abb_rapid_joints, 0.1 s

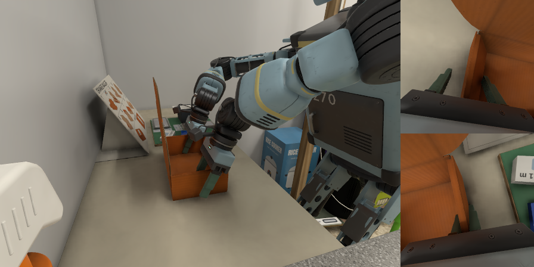R joints 103 45 -100 106 55 -68 73, 551 -222 21, 40 -3 -91, -6 -100 0, 9. L joints 125 9 -126 92 72 -53 90, 565 33 39, 43 -2 -90, -6 -100 -1, 70. Torso joints 440. Base. Camera 704 481 377, -27 -89 -38, -96 30 -1
T_ROB_R: MoveAbsJ [103.4,45.1,-99.5,105.9,55.4,-68.1,73.3], vmax, fine, tool0;
T_ROB_R: g_MoveTo 8.8;
T_ROB_L: MoveAbsJ [125.2,9.3,-125.7,92.3,72.3,-52.7,89.7], vmax, fine, tool0;
T_ROB_L: g_MoveTo 69.8;
Set_torso [440.3];
Set_base [0.0,0.0,0.0];

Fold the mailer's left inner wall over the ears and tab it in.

T_ROB_R: MoveAbsJ [102.8,45.0,-99.8,106.3,53.5,-67.7,74.8], vmax, fine, tool0;
T_ROB_R: g_MoveTo 0.0;
T_ROB_L: MoveAbsJ [125.0,9.1,-125.7,92.0,72.2,-52.7,89.8], vmax, fine, tool0;
T_ROB_L: g_MoveTo 29.8;
